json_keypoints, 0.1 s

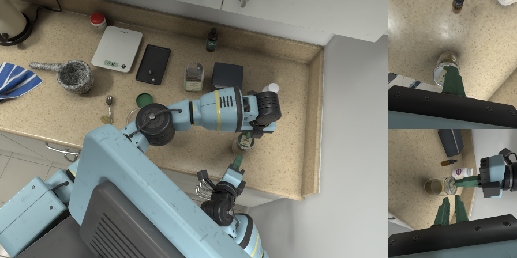R 509 -10 147, 87 24 -42, 41 11 91, 12. L 621 22 119, 0 -2 -100, 65 -76 2, 0. Base. Camera 228 -15 962, 30 21 -93, 68 -73 5
{"right": {"points": [404.4, -39.2, 197.2, 502.7, -12.2, 131.9, 515.9, -8.5, 161.2]}, "left": {"points": [620.0, 24.0, 239.5, 627.1, 14.0, 119.7, 614.1, 29.2, 119.3]}, "base": [0.0, 0.0, 0.000]}

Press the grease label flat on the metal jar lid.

{"right": {"points": [404.5, -39.2, 197.0, 502.9, -12.2, 131.8, 516.0, -8.5, 161.1]}, "left": {"points": [619.9, 23.9, 238.6, 627.0, 14.0, 118.8, 614.0, 29.2, 118.5]}}
